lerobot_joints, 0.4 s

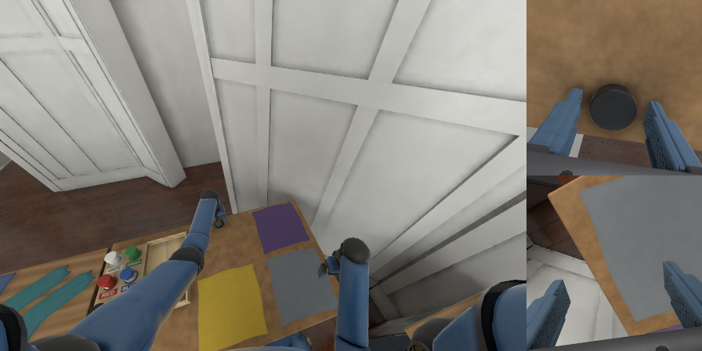R joints 16 -14 128 0 -114 -16, 337 -285 120, 0 0 -100, 0 100 0, 94. L joints 1 33 50 0 -83 13, 633 222 22, 0 0 -100, -24 97 0, 62. Torso joints 725. Base. Camera 132 -2 875, 71 -3 -70, -4 -100 0
{"right_j1.pos": 15.9, "right_j2.pos": -13.9, "right_j3.pos": 128.4, "right_j4.pos": 0.2, "right_j5.pos": -113.8, "right_j6.pos": -15.9, "right_grip.pos": 100, "left_j1.pos": 0.6, "left_j2.pos": 33.4, "left_j3.pos": 49.6, "left_j4.pos": 0.0, "left_j5.pos": -82.6, "left_j6.pos": 13.5, "left_grip.pos": 66, "t1.pos": 724.9, "forward.pos": 0.0, "left.pos": 0.0, "turn_left.pos": 0.0}

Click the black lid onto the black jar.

{"right_j1.pos": 15.9, "right_j2.pos": -13.9, "right_j3.pos": 128.4, "right_j4.pos": 0.2, "right_j5.pos": -113.8, "right_j6.pos": -15.9, "right_grip.pos": 100, "left_j1.pos": 0.7, "left_j2.pos": 34.2, "left_j3.pos": 46.7, "left_j4.pos": 0.0, "left_j5.pos": -80.5, "left_j6.pos": 13.4, "left_grip.pos": 66, "t1.pos": 724.9, "forward.pos": 0.0, "left.pos": -0.2, "turn_left.pos": 0.0}
